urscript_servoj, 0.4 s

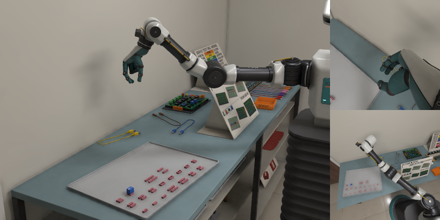R joints 86 55 49 5 -107 35, 402 -728 325, 15 25 -95, 17 -96 -23, 21, tips 15 28 124, 24 65 126, 6 64 125, -10 41 66, -21 39 59. Torso joints 280. Base. Camera 1716 187 722, -82 -48 -31, -51 86 0
servoj([1.4991, 0.9571, 0.8497, 0.0833, -1.8715, 0.6071])
rq_move(198)
set_thumb([0.015, 0.028, 0.124])
set_index([0.024, 0.065, 0.126])
set_middle([0.006, 0.064, 0.125])
set_ring([-0.010, 0.041, 0.066])
set_little([-0.021, 0.039, 0.059])
set_torso([0.280])
set_base([0.000, 0.000, 0.0000])

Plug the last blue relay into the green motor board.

servoj([1.4979, 0.9594, 0.8515, 0.0864, -1.8724, 0.6071])
rq_move(199)
set_thumb([0.015, 0.029, 0.124])
set_little([-0.021, 0.039, 0.060])
set_base([0.077, 0.023, 0.0326])
